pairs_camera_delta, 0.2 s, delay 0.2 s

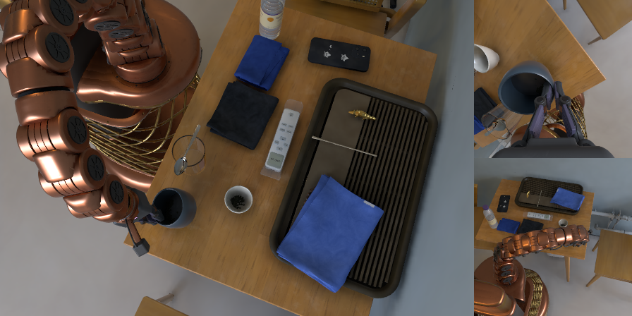R -189 136 938, 29 30 91, -84 53 10, 5. Camera 999, -1 -33 -94

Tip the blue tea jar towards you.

position x=+2 y=+3 z=+3 rotation rx=+4.5 ry=+15.8 rz=-5.5 grip=-5
